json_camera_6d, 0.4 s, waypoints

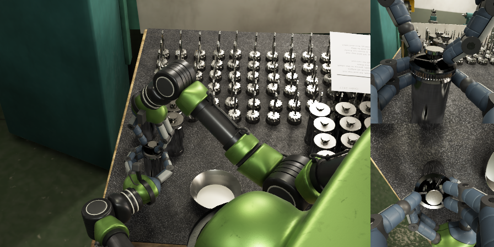R -85 47 1455, 1 73 68, 91 28 -31, 27, tips 0 -23 145, 12 21 147, -12 22 147. L -84 81 1475, 19 -66 73, 98 12 -15, 45, tips 0 30 144, 12 -33 146, -12 -31 146. Camera 1157, -1 -73 -68
{"right": {"position": [-0.085, 0.047, 1.455], "rotation": [0.420, -0.623, 0.660, 0.907, 0.279, -0.314], "gripper": 0.027, "thumb": [0.000, -0.023, 0.145], "index": [0.012, 0.021, 0.147], "middle": [-0.012, 0.022, 0.147]}, "left": {"position": [-0.084, 0.081, 1.475], "rotation": [-0.013, -0.744, -0.668, 0.981, 0.119, -0.152], "gripper": 0.045, "thumb": [0.000, 0.030, 0.144], "index": [0.012, -0.033, 0.146], "middle": [-0.012, -0.031, 0.146]}}

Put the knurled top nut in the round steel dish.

{"right": {"position": [-0.085, 0.047, 1.457], "rotation": [0.404, -0.621, 0.671, 0.915, 0.264, -0.306], "gripper": 0.016, "thumb": [0.000, -0.017, 0.145], "index": [0.012, 0.015, 0.147], "middle": [-0.012, 0.014, 0.147]}, "left": {"position": [-0.083, 0.082, 1.477], "rotation": [-0.013, -0.747, -0.665, 0.981, 0.118, -0.152], "gripper": 0.030, "thumb": [0.000, 0.004, 0.136], "index": [0.012, -0.010, 0.141], "middle": [-0.012, -0.008, 0.139]}}
